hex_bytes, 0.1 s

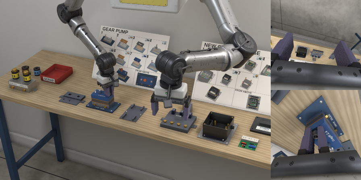R -181 1116 1883, 0 100 0, -80 0 -60, 12. L 81 792 1195, 0 100 0, -94 0 34, 94. Base. Camera 1206, -2 51 86, 100 4 0

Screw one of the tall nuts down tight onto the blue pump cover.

8017FF8007EF7EFACFFFF800800800800800800000800800800
